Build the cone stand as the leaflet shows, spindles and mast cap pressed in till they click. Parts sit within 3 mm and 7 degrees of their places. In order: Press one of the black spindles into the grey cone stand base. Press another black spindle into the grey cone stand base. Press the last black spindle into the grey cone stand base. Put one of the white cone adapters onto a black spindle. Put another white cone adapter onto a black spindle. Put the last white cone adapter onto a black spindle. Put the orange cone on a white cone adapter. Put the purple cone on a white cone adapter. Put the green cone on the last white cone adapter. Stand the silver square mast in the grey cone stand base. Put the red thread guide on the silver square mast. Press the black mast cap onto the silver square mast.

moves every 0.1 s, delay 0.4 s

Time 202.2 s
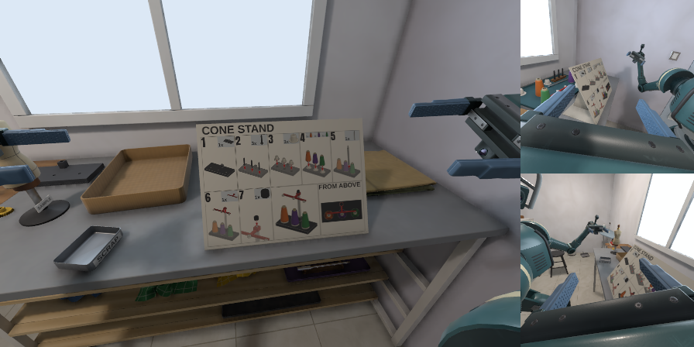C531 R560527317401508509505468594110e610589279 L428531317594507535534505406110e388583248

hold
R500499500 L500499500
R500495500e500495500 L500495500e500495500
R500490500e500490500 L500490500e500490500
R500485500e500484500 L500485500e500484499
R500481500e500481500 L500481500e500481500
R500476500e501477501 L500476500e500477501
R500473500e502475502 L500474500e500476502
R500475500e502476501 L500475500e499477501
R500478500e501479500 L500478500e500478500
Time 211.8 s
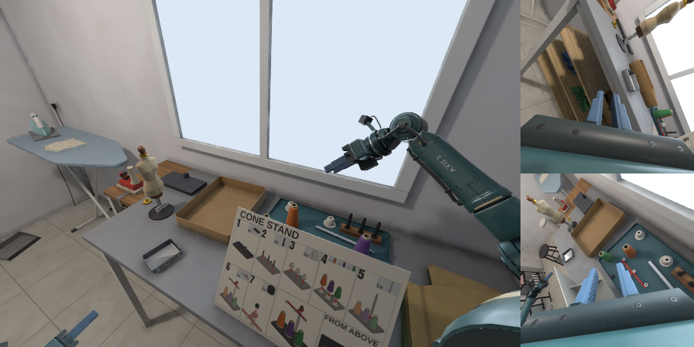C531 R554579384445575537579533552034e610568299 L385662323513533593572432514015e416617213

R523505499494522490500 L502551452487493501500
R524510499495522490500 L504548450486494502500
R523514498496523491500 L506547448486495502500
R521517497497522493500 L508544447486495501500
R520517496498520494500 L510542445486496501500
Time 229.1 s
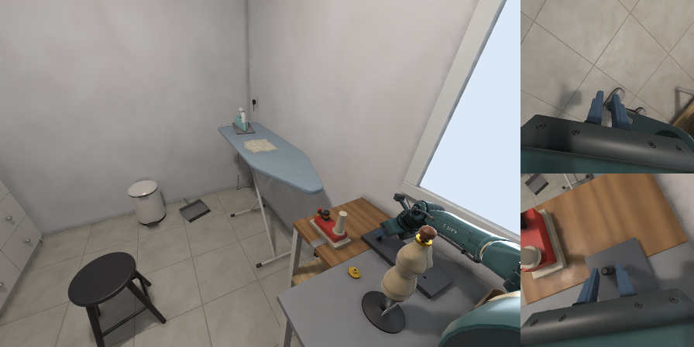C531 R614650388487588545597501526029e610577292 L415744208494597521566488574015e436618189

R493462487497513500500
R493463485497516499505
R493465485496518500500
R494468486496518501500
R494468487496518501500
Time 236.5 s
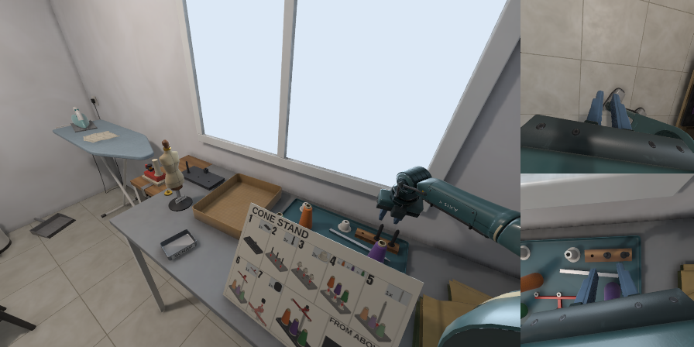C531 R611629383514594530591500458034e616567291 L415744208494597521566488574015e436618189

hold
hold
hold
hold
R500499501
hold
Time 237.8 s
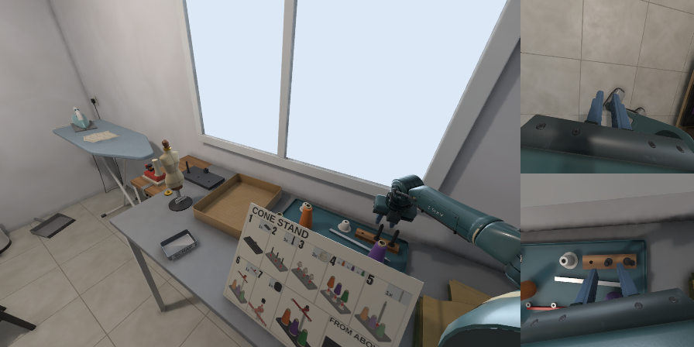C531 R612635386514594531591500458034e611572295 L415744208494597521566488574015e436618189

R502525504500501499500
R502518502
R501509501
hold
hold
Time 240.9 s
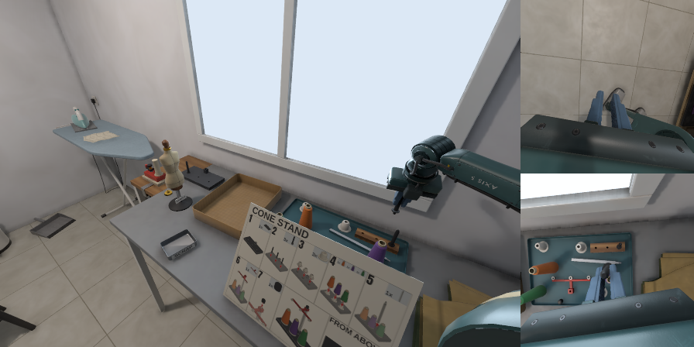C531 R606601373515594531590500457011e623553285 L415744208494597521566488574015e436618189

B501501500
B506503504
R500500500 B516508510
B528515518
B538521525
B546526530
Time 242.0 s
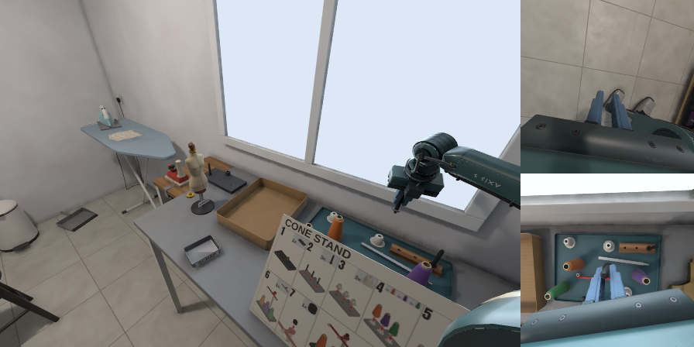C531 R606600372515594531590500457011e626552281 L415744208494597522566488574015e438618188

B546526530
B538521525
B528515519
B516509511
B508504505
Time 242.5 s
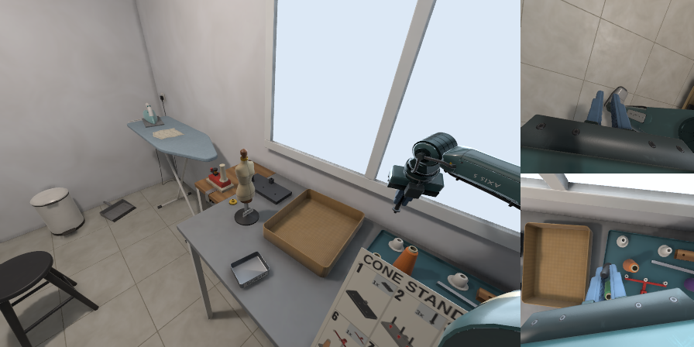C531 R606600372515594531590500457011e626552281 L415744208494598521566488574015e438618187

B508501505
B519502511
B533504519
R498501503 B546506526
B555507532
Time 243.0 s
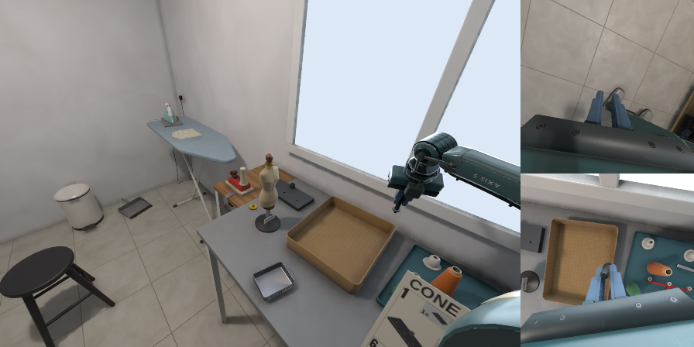C531 R606600372515594531590500457011e623552284 L415744208494597521566488574015e437618189

B561509535
B564509537
B565510538
B564509537
B558508533
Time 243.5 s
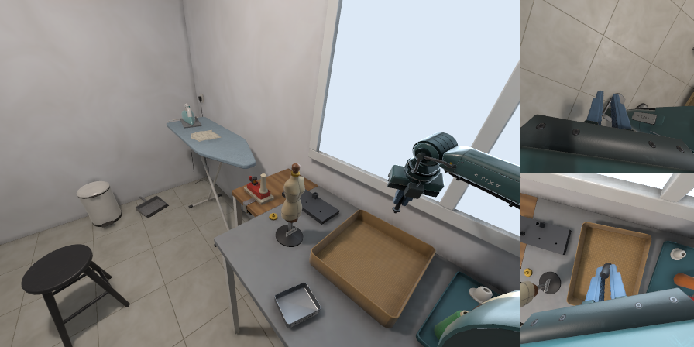C531 R606600372515594531590500457011e625552280 L415744208494597522566488574015e437618187

B551507530
B541506525
B530504518
B517502510
hold
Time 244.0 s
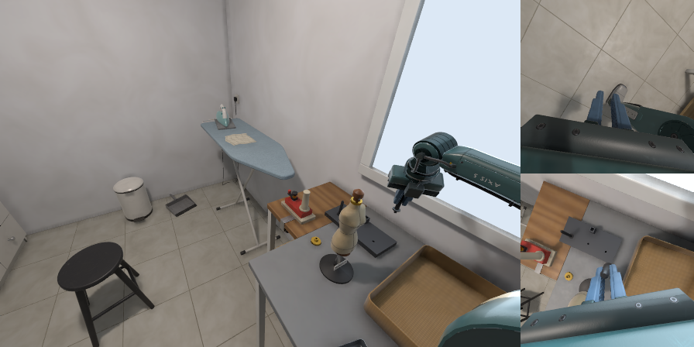C531 R606600372515594531590500457011e625552280 L415744207494598521566488574015e437618187

hold
hold
hold
hold
hold
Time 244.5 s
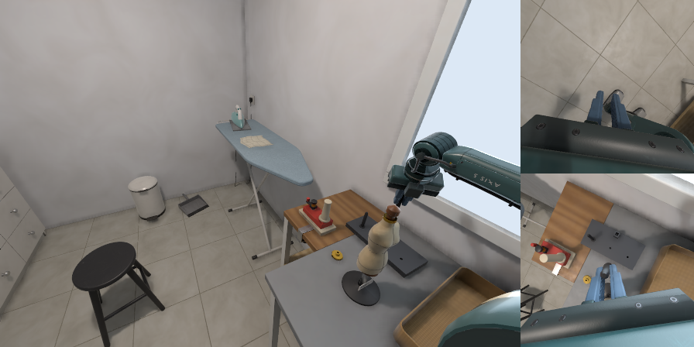C531 R606600372515594531590500457011e623552284 L415744207494598521566488574015e436618189

hold
R502508503500497500500
R503518506500494500500
R505530509500490500500
R507537512500485500500
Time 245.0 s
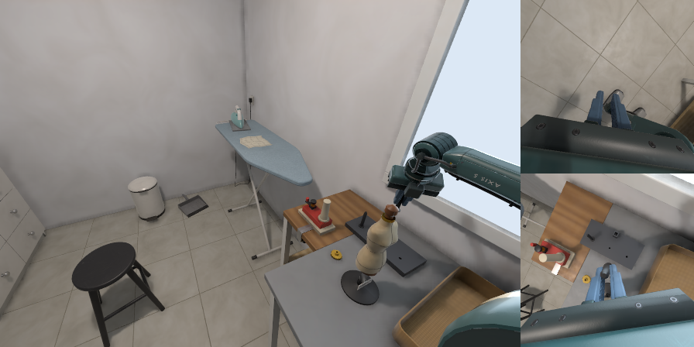C531 R606600372515594531590500457011e623552284 L415744208494597521566488574015e436618189

R508542514500482500500
R508542514500481499500
R508542513500481499500
R508541513500482500500
R508541513501485500500
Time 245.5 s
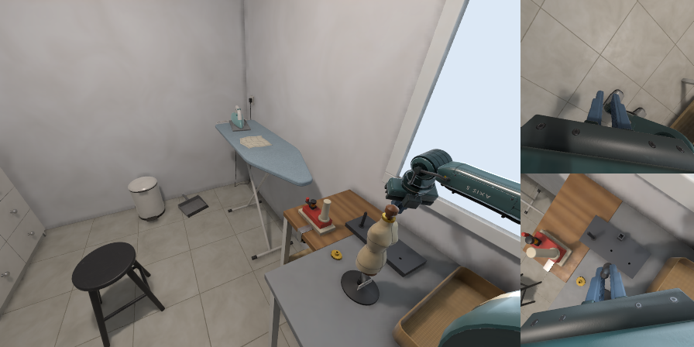C531 R608614377509594533597500474011e622556285 L415744208494597521566488574015e436618189

R507537512501489499500
R506527509500494499500
R504518506
R502508503
hold
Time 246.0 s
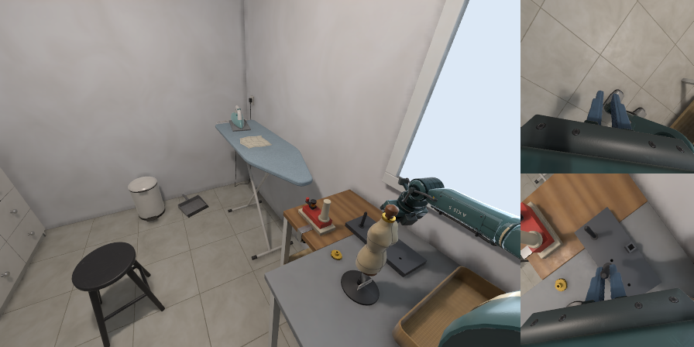C531 R612636384498594534600500505011e616568290 L415744208494597521566488574015e436618189

R500500500
hold
R500501500
R501504500500500501500
R501508500
R501509500501500501500
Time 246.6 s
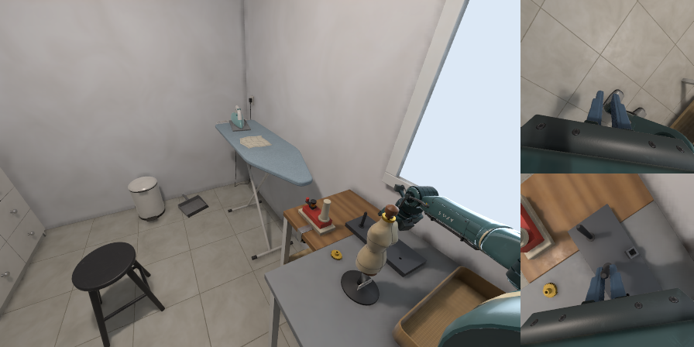C531 R614642386497594534600500508011e611573294 L415744208494597521566488574015e436618189

R500509499
R500508499
R500508500
R500507501
R500506500
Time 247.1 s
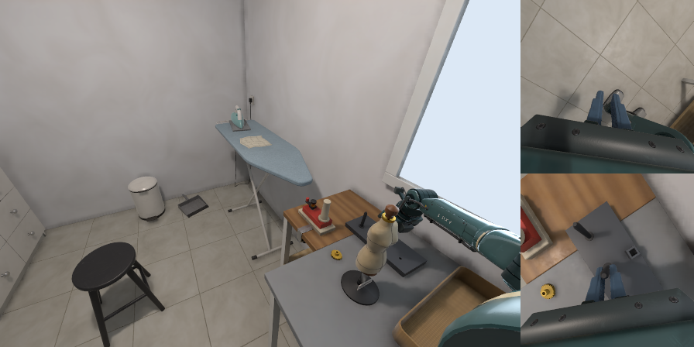C531 R614645386496594534600501508011e610574294 L415744208494597521566488574015e436618189

R500506500
R500507500
R500507500
R500507500
R501510500
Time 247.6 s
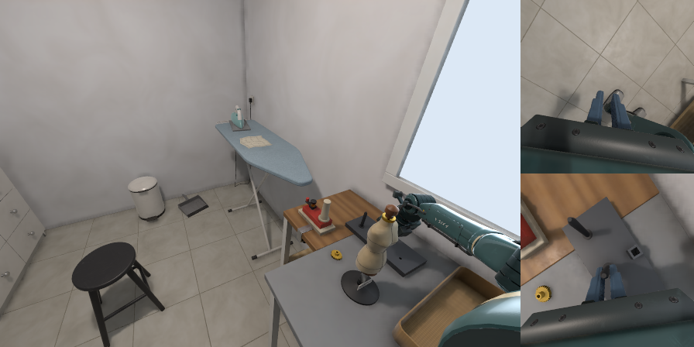C531 R614649386496594535600501508011e609576295 L415744208494597521566488574015e436618189

R501513500
R501516500
R500518500
hold
hold
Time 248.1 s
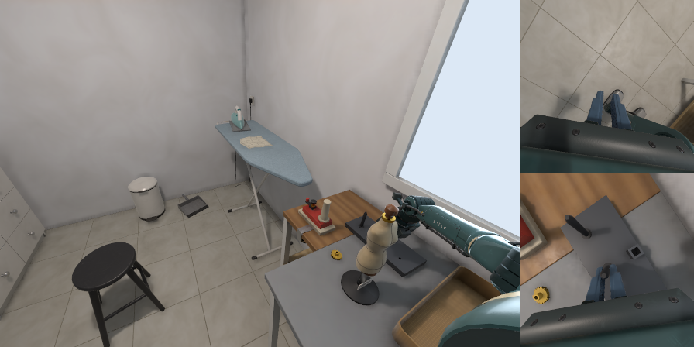C531 R614650387496593535600501508011e608577296 L415745208494597522566487574015e437618189

R501513500
R501508499
R501503499
R500499500
R500498500
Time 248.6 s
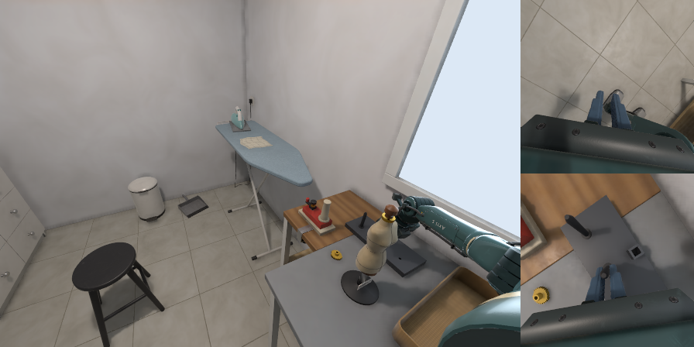C531 R615651387496593536600501508010e608577297 L416745209494597522566487574015e437618190

hold
hold
R501498500499500500519
hold
R500499499
hold
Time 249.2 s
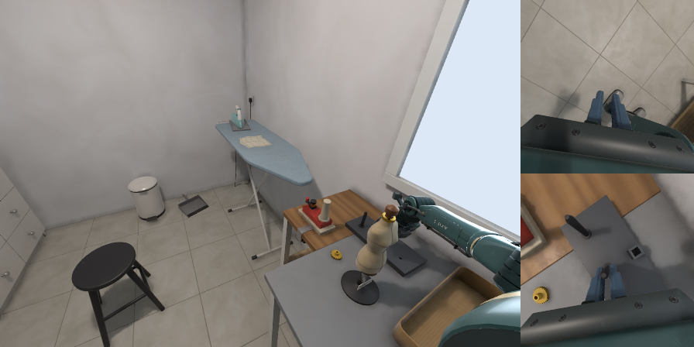C531 R614650386496593535600501508010e609577295 L415744208494597521566488574015e436618189

hold
hold
R500496500
R500489500
R498478500
R495467499501501500500
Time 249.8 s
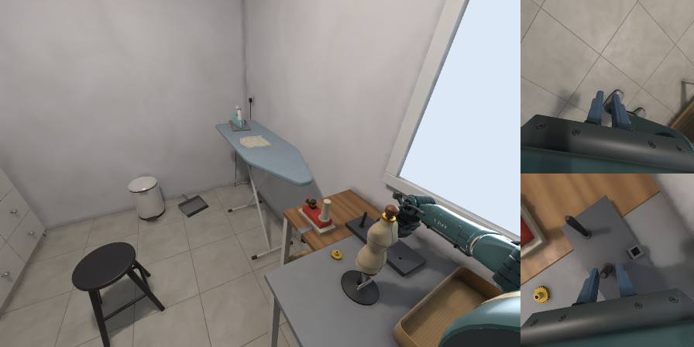C531 R614650386496594535600501508029e608576295 L415744208494597521566488574015e436618189

R490459497502504500504
R486454496502506500500
R483451496503507500500
R482450496503508500500
R482451496503509500500
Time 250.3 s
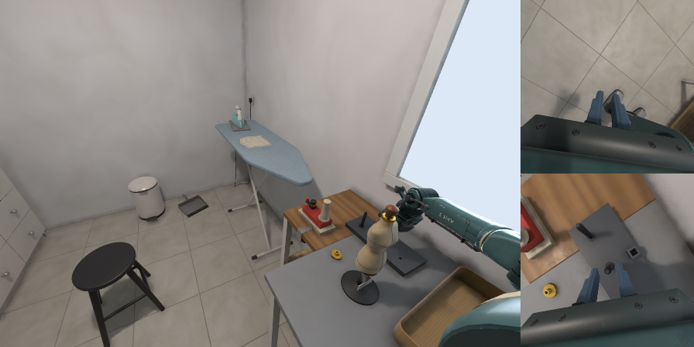C531 R613641386496594535600501508029e612572293 L415744208494597521566488574015e436618189

R482450496503509500500
R483451496504508500500
R483451496504508500500
R484454496503508500500
R486461496502506500500
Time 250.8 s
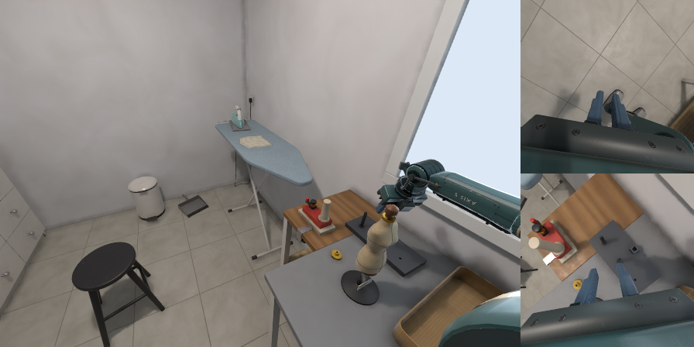C531 R605616383502592540600500494033e620560288 L415744208494597521566488574015e436618189

R489470497501504500500
R492479498
R496488499500501500500
R499495500
hold
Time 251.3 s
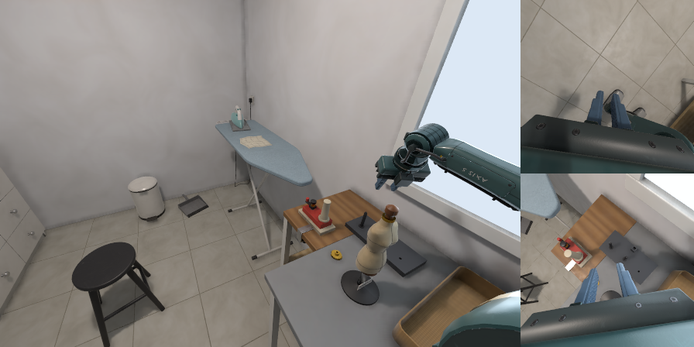C531 R597591381509589545598500480033e621555288 L415744208494597521566488574015e437618189

hold
hold
hold
R500501500
hold
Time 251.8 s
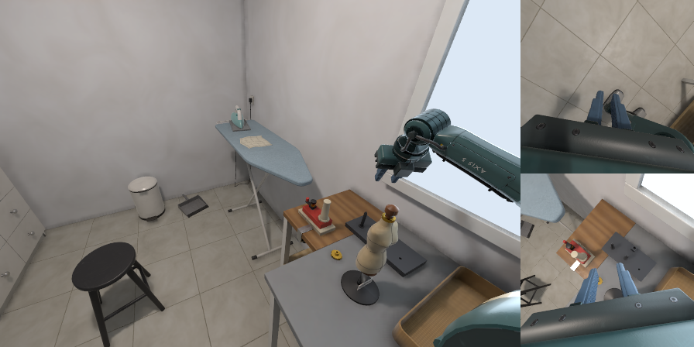C531 R594585381510589545598500478033e620555290 L415744208494597521566488574015e436618189

R500501499
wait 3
B496500497
B487500490
B475500479
B462501468
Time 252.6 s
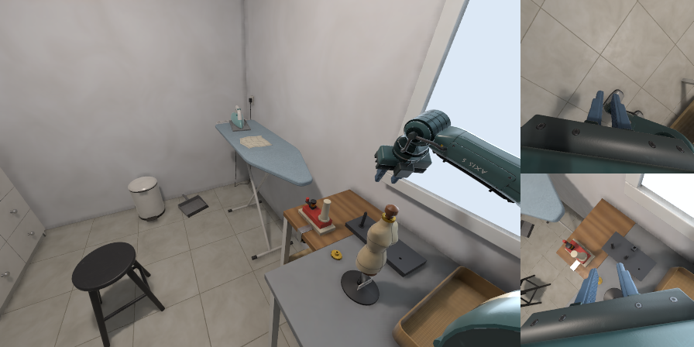C531 R594585380510589545598500478033e620555290 L415744208494597521566488574015e436618189

B450501459
B442502453
B437502449
B435502446
B436502447
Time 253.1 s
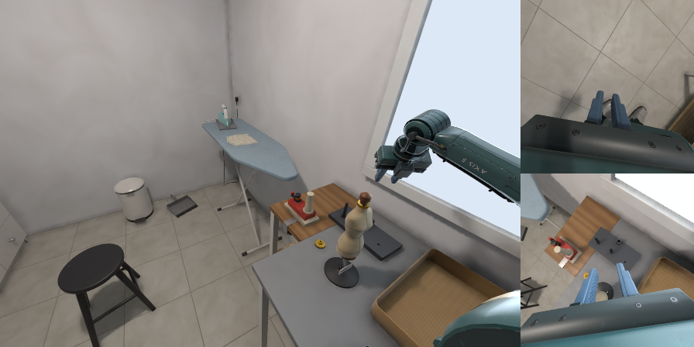C531 R594585380510589545598500478033e618555293 L415744207494598521566488574015e436618190

B441502451
B447502456
B457502464
B469501474
B482500484
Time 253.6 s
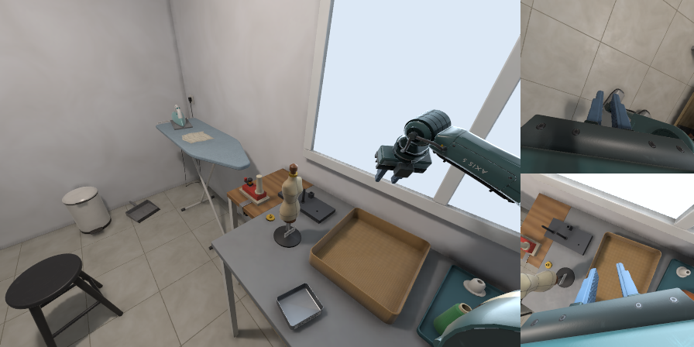C531 R594585380510589545598500478033e617555295 L415744208494597521566488574015e436618191

B493499493
B496496494
B491490489
B483483480
B476477473
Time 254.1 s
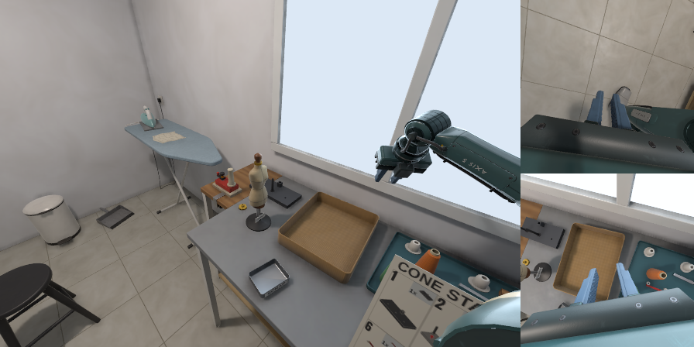C531 R594585380510589545598500478033e619555291 L415744208494597522566488574015e436618189

B471473467
B467470462
B464468459
B463466457
B462466456
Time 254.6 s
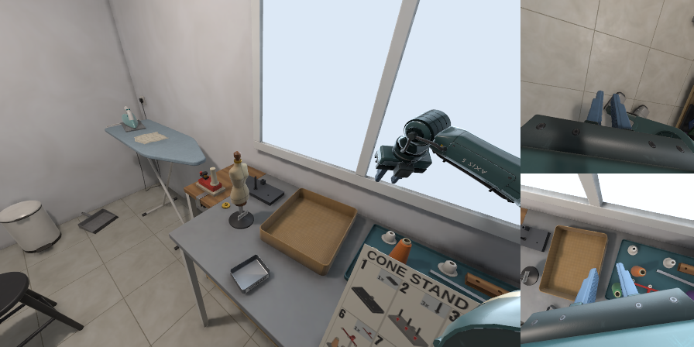C531 R594585380510589545598500478033e617555292 L415744208494597521566488574015e435618189

B463466456
B464467458
B467470462
B471474467
B477478472
